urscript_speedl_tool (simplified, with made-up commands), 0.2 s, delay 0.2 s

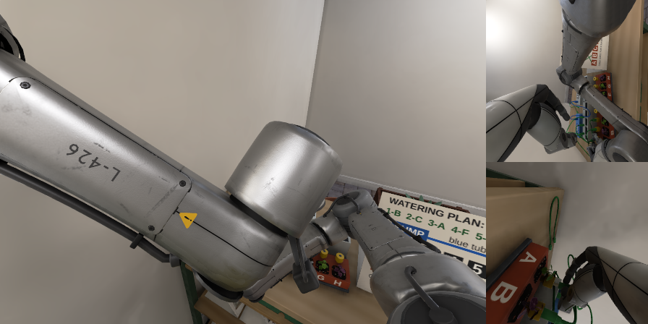R -3 528 530, 50 31 80, -84 -6 55, 0, tips 18 40 123, 22 60 124, 7 49 67, -11 47 60. L 68 272 292, -33 80 50, -87 -5 -50, 14, tips 15 -29 134, 16 -73 136, 6 -46 80, -11 -44 71. Base. Head -28 28. Camera 628, 0 47 88, 100 0 0

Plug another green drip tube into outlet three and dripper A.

right: speedl(in_tool([0.000, 0.000, 0.000, 0.00, 0.00, 0.00]), a=5)
right: rq_move(255)
right: set_thumb([0.005, 0.028, -0.020])
right: set_index([0.005, -0.026, -0.022])
right: set_middle([0.000, 0.000, 0.000])
right: set_ring([0.000, 0.000, 0.000])
left: speedl(in_tool([0.000, 0.000, 0.000, 0.00, 0.00, 0.00]), a=5)
left: rq_move(219)
left: set_thumb([0.000, 0.000, 0.000])
left: set_index([0.000, 0.000, 0.000])
left: set_middle([0.000, 0.000, 0.000])
left: set_ring([0.000, 0.000, 0.000])
set_base([0.000, 0.000, 0.00])
set_head([0.00, 0.00])
